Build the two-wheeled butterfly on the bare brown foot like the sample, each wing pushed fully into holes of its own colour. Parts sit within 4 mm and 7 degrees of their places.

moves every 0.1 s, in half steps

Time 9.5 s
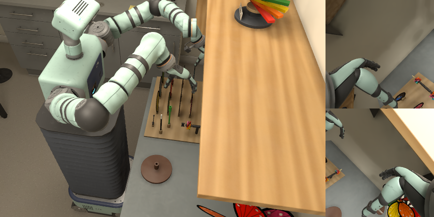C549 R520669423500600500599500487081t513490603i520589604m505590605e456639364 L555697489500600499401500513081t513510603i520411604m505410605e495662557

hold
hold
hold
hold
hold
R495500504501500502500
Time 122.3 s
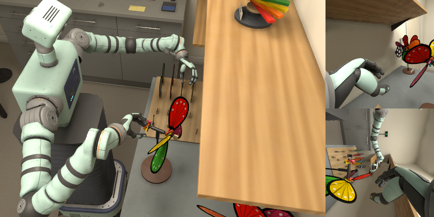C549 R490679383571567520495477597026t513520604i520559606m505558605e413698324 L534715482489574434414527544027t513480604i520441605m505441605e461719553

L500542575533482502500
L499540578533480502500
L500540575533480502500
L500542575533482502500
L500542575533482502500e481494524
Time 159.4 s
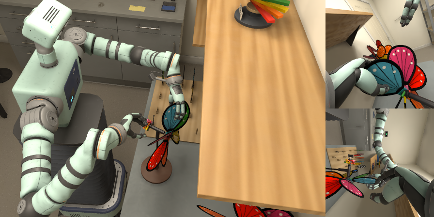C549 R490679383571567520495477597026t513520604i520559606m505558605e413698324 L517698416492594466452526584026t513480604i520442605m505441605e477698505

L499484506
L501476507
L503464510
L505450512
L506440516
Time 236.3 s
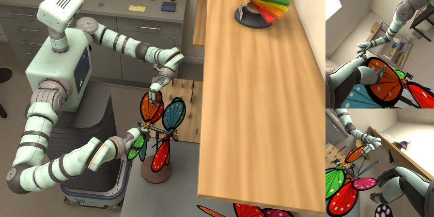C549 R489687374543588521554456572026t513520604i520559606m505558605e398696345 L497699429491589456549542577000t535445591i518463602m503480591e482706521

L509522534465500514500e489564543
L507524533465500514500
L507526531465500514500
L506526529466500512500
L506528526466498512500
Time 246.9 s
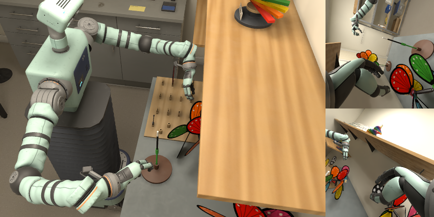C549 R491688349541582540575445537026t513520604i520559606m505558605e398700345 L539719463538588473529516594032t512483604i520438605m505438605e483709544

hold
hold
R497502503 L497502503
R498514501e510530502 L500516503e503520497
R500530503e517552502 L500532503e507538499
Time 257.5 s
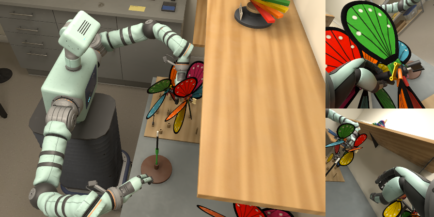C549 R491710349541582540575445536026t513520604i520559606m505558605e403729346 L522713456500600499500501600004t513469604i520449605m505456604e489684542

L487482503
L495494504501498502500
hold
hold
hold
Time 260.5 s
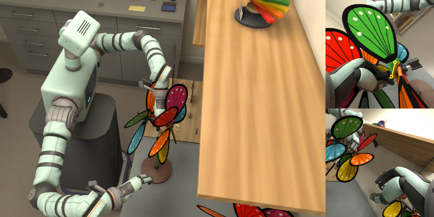C549 R491710349541582540575445536026t513520604i520559606m505558605e403729346 L502712417502600503492497600004t513469604i517448605m504456604e481678509

L498506504
L497508503
L497508503
L498508504
L498508504
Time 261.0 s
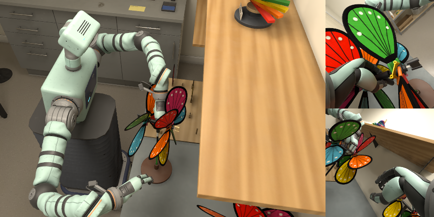C549 R491710349541582540575445536026t513520604i520559606m505558605e403729346 L502716417502600504491497600004t513469604i517448605m504456604e481679509

L497506503t502477489m501502499
L497506503
L497508503
L498504504
hold
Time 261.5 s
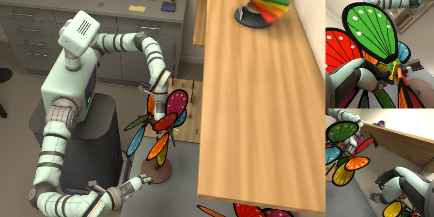C549 R491710349541582540575445536026t513520604i520559606m505558605e403729346 L502718417502600504491497600005t513469604i517448605m505456604e482680509

hold
L497506503
L497518503
L498522504497502500500
L498522504
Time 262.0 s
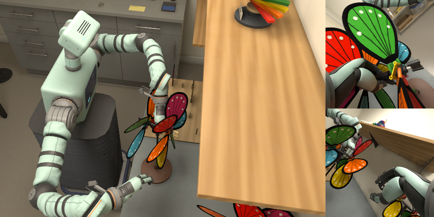C549 R491710349541582540575445536026t513520604i520559606m505558605e403729346 L502722417502600503492498600005t513469604i517448605m505456604e483682510

L498520504
L497520503e503508500
L497516503e500506500
L497512503e500506497
L497504503498500501500
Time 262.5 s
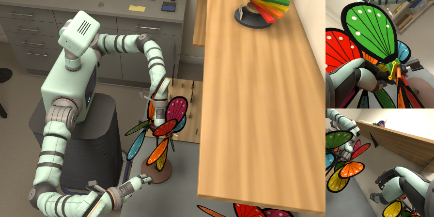C549 R491710349541582540575445536026t513520604i520559606m505558605e403729346 L502727417502600502492498600004t513469603i517448605m505456604e484684511

Lt501478490i500518492m499502500
L498502504
hold
Lt504478490i496514494m500504498
hold
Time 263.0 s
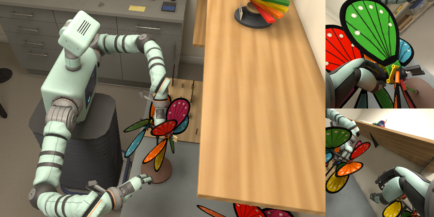C549 R491710349541582540575445536026t513520604i520559606m505558605e403729346 L502728417502600502492498600002t510468603i523451604m504454605e484684511

hold
Lt502489496i497507498m500503499
L498498501t499500500i500501500m500501500
L498496501t500501500i501500500m500499500
Lt500502500i500500499m500498500
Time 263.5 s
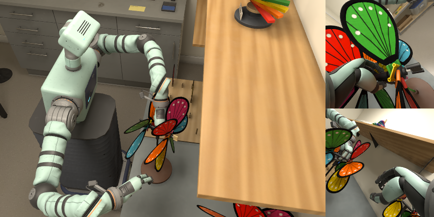C549 R491710349541582540575445536026t513520604i520559606m505558605e403729346 L502728417502600502492498600006t510470603i524449605m505454605e484684511

Li500499499m500497500
Lt500502499i500498499m500496500
Lt501509500i500491500m500487500
Lt502515501i499485501m500481500
L497496503500502500500t502512501i497489501m500487500
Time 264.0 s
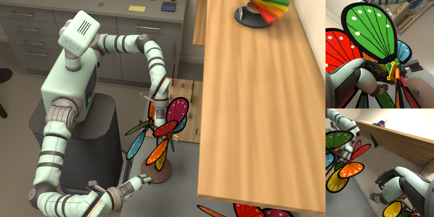C549 R491710349541582540575445536026t513520604i520559606m505558605e403729346 L502727417502600502492498600030t511480604i524437605m505438605e484684511

L497496503500506500500i496496501m501495500
L498496504500510500500i497501500
L498498504500510500500
Lm500501500
hold
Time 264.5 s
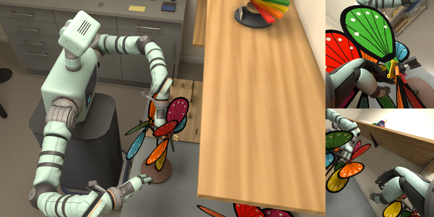C549 R491710349541582540575445536026t513520604i520559606m505558605e403729346 L502728417502600502498498600036t512485604i520437605m505437605e485686510

hold
L495486504
L494474505
L494468505
L495466504
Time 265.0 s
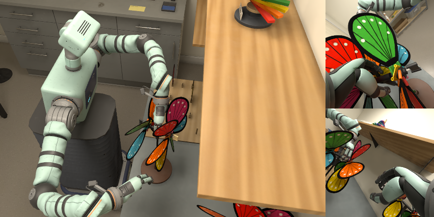C549 R491710349541582540575445536026t513520604i520559606m505558605e403729346 L502723417502600502498498600036t512485604i520437605m505437605e484684511

L497460503
L500456503
L500454500
L502454499
L500456497
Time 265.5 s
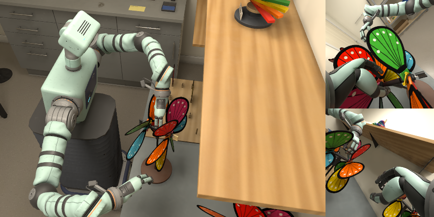C549 R491710349541582540575445536026t513520604i520559606m505558605e403729346 L502711417501600502498498600036t512485604i520437605m505437605e482680508

L502464499
L500476500
hold
hold
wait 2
R497494503
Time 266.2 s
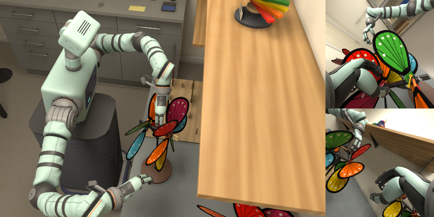C549 R491710349541582540575445536026t513520604i520559606m505558605e403729346 L503707416502600502498498600036t512485604i520437605m505437605e480679506

R495486504500500497500e501492502 L495486504499500498500e499504493
R495470504e498478501 L494468502e498502488
R493454504e500460500 L493454504e492496484
R493444504e503452500 L494448505e487490477
R497446503e503452500 L497450505e484482477
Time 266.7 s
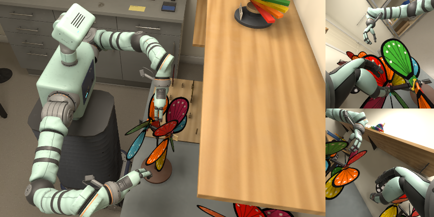C549 R490700350542582540574444536026t513520604i520559606m505558605e403721346 L502697416502600501498499600036t512485604i520437605m505437605e479677504

R500462503e501460502 L498462504e485482481
R500464503e500464503 L500466503e485480481
R501462502e500460503 L498462501e483474483
R498460501e501458502 L500462503e482474481
R497462503e501462502 L500464503e482476481
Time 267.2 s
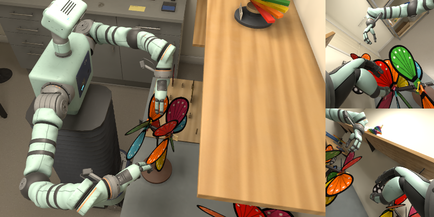C549 R490690349542582540575444536026t513520604i520559606m505558605e402710346 L502687416502600502498498600036t512485604i520437605m505437605e475670500

R500474503e501470504 L498476504e486484483
Le491498486
R501498504498500501500 L500498503500500500500
hold
hold
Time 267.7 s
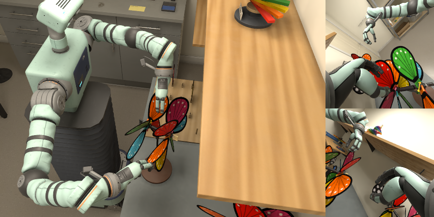C549 R491688350541582540575445537026t513520604i520559606m505558605e402706347 L503685416502600502498498600036t512485604i520437605m505437605e473668499

hold
R494494502
hold
hold
hold
hold
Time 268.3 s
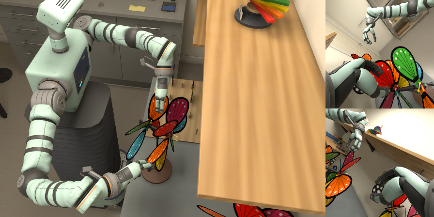C549 R491688349541582540575445537026t513520604i520559606m505558605e402706346 L503685416502600502498498600036t512485604i520437605m505437605e473668499

R497498521497498503500 L499498524500496500500t501498500i500501500m500502500
R492502540494496505500 L501498548500490500500t501496500i500504500m500504500e531526550
R489504556492492506500 L506498573500486500500m500504500
R489504566491490508500 L507500590498482501500t500499500i500500501m500501500
R489506569489490509500 L508504595498480501500t501491499i499504500m500504499
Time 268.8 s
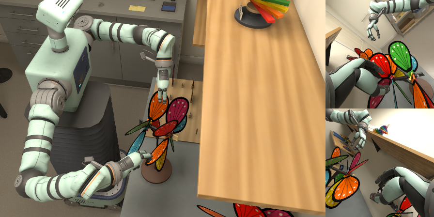C549 R490690358536586537575450542026t513520604i520559606m505558605e400705346 L504685427502600502490499599029t513482604i520440605m505441605e482674515

R488506564489490509500 L508502595500480500500t500500501i499500500m500500501
R489506550492492506500 L509502593500480500500t500491499i500506499m500505499
R492502535495494504500 L511506592501480502500t499502500i501500500m500499500
R495500519497496503500 L514512592501478502500t500502500m500499500
R496498508 L519518593501474502500
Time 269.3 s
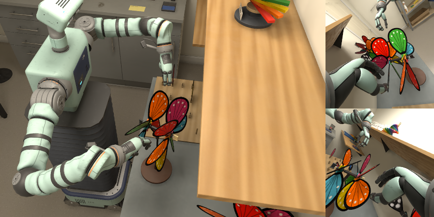C549 R488692372528590532575458552026t513520604i520559606m505558605e399703346 L508688455502600501468500595023t513478604i520442605m505442605e486679540

L526528592500472500500
L531536588500472500500
L533546581498470501500
L537552576498470501500
L538554572500470500500e485540548
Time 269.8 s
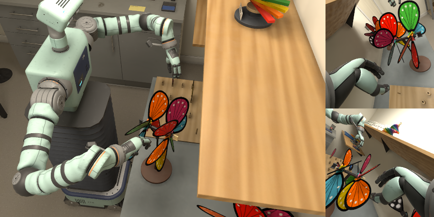C549 R487692372528590532575459552026t513520604i520559606m505558605e399703346 L517700478501600500443501582026t513480604i520441605m505441605e483686562

L540556571500468500500
L540556571500468500500
L538556572500468500500
L540556574500468500500
L540556574500468500500
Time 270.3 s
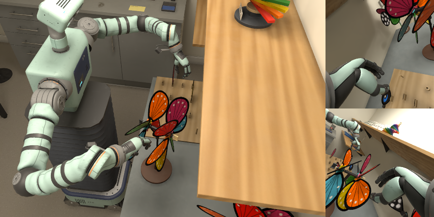C549 R487692372528590532575459552026t513520604i520559606m505558605e399703346 L529717498501600500421501561026t513480604i520441605m505441605e477696574

L538556572500468500500
L538556572502468499500
L540558571500470497500
L540558571499470498500
L538558572500468500500
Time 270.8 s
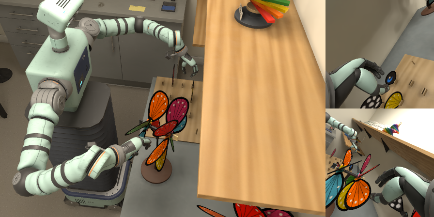C549 R487692372528590532575459552026t513520604i520559606m505558605e399703346 L541734517501600500406501535026t513480604i520441605m505441605e471704581

L537558570500470500500
L534562563500476497500
L529566554500480497500
L523570541500486500500
L517570530500492500500
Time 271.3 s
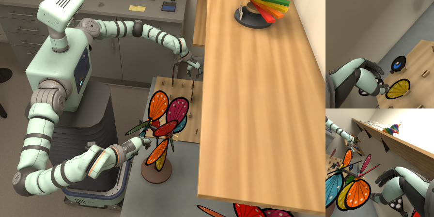C549 R487692372528590532575459552026t513520604i520559606m505558605e399703346 L550752533501600500401501514026t513480604i520441605m505441605e468712582

L509556521
L503540513
L501520507
L500504503
hold
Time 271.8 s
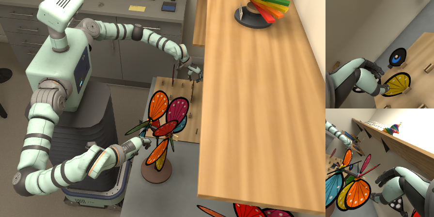C549 R487692372528590532575459552026t513520604i520559606m505558605e399703346 L552762536501600500401501512026t513480604i520441605m505441605e467716581

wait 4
L500496500
hold
hold
hold
L496520501t500496500i500505500m500505500
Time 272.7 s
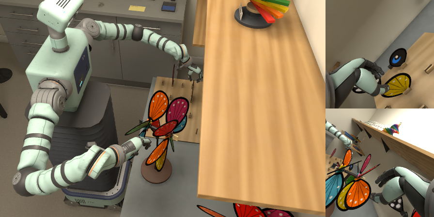C549 R487692372528590532575459552026t513520604i520559606m505558605e399703346 L552763536501600500401501512026t513480604i520441605m505442605e467716581

L497544503
L498562501t500496500i500505500m500505500
L498570501t500497500i500505500m500505500
L498560501t500497500i500505500m500505500
L498544501t500497500i500505500m500505500
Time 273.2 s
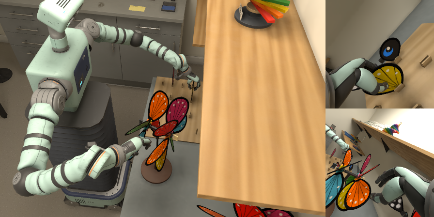C549 R488692372528590532575459552026t513520604i520559606m505558605e399703346 L552780536501600500401501513012t513474604i520450605m505450605e466723577

L498522501t500497500i500505500m500505500
Lt499496500i500505500m500505500
Li500506500m500505500
Lt500496500i499505500m500505500
Lt500496501
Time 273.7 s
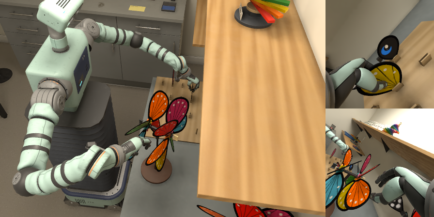C549 R487692372528590532575459552026t513520604i520559606m505558605e399703346 L552782536501600500401501512001t513470605i520456606m506456606e466725576

Lt501491497i498506497m499505497
Lt504469484i495517492m498515490
Lt509455464i492525484m497523482
L497494503t510453457i491527481m497525479
L497480503t510453457i490528481m496526479
